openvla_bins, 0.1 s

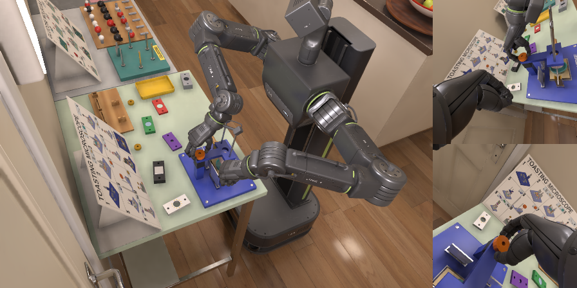R -53 31 1149, -6 64 77, -87 35 -36, 32, tips 11 16 104, 20 61 105, 4 61 105, -8 34 48, -19 35 44. L 40 108 1019, -7 64 76, 92 34 -20, 0, tips 12 -35 104, 20 -42 105, 5 -42 105, -8 -35 51, -18 -34 46. Base. Camera 1046, 6 -64 -76

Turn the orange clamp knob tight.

128 128 128 129 104 99 126 128 128 128 128 128 128 128 128 128 128 128 130 129 127 130 128 128 128 128 128 128 0 128 128 128 128 128 128 128 128 128 128 128 128 128 128 128 128 128 128
